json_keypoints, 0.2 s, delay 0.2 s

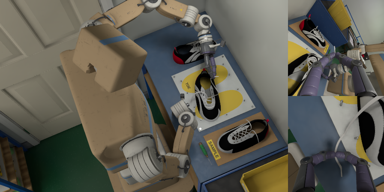R 289 20 0, 17 23 -96, 88 -46 5, 0, tips 0 -9 130, 0 5 131. L 441 47 256, -22 -90 -37, -56 -19 81, 0, tips 0 4 146, 0 -6 148. Base. Camera 51 -580 1660, 5 43 -90, 92 -37 -12
{"right": {"points": [268.7, -6.7, 114.6, 280.6, 25.0, -0.9, 298.3, 15.7, 0.1], "thumb": [0.0, -8.7, 129.8], "index": [0.0, 4.9, 130.9]}, "left": {"points": [467.0, 155.1, 300.2, 435.4, 44.6, 264.4, 446.5, 48.5, 248.2], "thumb": [0.0, 4.4, 145.7], "index": [0.0, -6.0, 148.0]}, "base": [0.0, 0.0, 0.000]}

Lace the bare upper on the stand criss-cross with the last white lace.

{"right": {"points": [269.1, -7.0, 121.3, 280.9, 24.6, 5.7, 298.6, 15.3, 6.7], "thumb": [0.0, -2.7, 126.8], "index": [0.0, -5.1, 124.9]}, "left": {"points": [466.9, 155.1, 300.3, 435.3, 44.5, 264.5, 446.4, 48.4, 248.3], "thumb": [0.0, -14.4, 135.2], "index": [0.0, 26.1, 128.4]}}
